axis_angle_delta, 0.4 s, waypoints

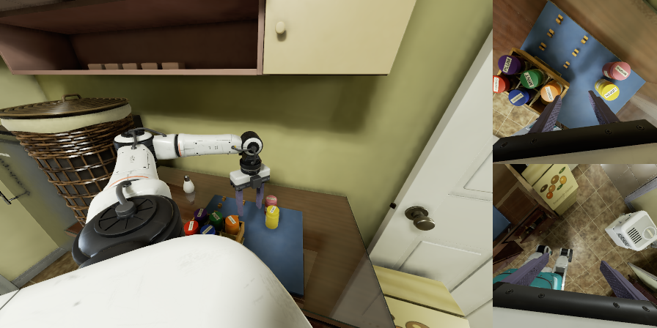R 303 -218 392, 0 0 -100, 0 -100 0, 128. L 312 492 141, 0 0 -100, 100 8 0, 68. Base. Head 65 29. Camera 108 83 582, 37 79 -48, 91 -42 0

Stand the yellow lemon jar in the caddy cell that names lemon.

right position: 0.0 0.0 0.0
left position: 10.3 -0.7 -1.0; rotation: 0.53 -0.85 0.00 0.4
base: 0.0 0.0 0.0
head: -0.2 0.0
